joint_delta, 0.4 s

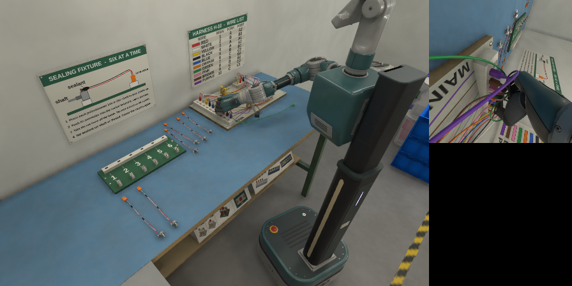R joints 74 9 -101 93 8 -34 -1, 556 249 865, 87 21 -45, -26 96 -7, 0, tips 18 36 107, 19 55 108, 7 45 62, -10 43 56, -22 41 51. Torso joints 642. Base. Camera -473 777 1608, 68 -33 -65, -45 -90 -1

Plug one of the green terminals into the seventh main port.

R495499500495495503500500t502523483i505478483m500500500r500499500l501499501
